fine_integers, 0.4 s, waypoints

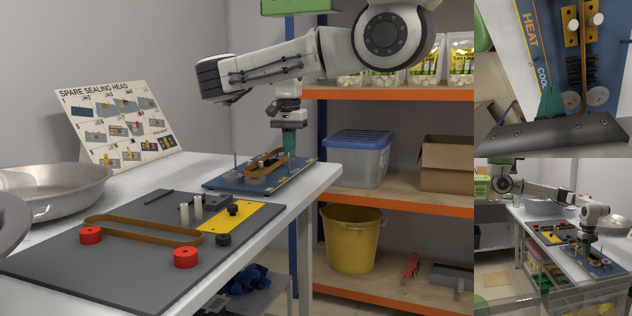R 668 -395 66, 0 -2 -100, 100 2 0, 0. Base. Camera 206 779 348, 46 -86 -23, -88 -47 -4
66785,-39488,6573,21936,22279,-194,39,0,0,0

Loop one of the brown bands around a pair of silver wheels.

66760,-39431,5688,21917,22253,-245,27,-2,-14,-8
